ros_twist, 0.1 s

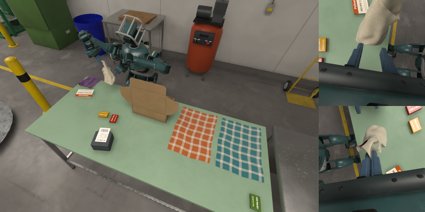R 431 -88 1144, 0 43 -90, 100 0 0, 2. L 441 50 1089, -1 -64 -77, -100 1 0, 40. Base. Camera 1314 737 1857, -64 -23 -74, -36 93 2

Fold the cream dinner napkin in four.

right_twist: {linear: {x: 0.001, y: 0.015, z: 0.113}, angular: {x: 0.00, y: 0.00, z: 0.00}}
right_gripper: {position: 0.000}
left_twist: {linear: {x: -0.006, y: 0.075, z: -0.048}, angular: {x: 0.00, y: 0.00, z: 0.00}}
left_gripper: {position: 0.044}
cmd_vel: {linear: {x: 0.000, y: 0.000}, angular: {z: 0.00}}
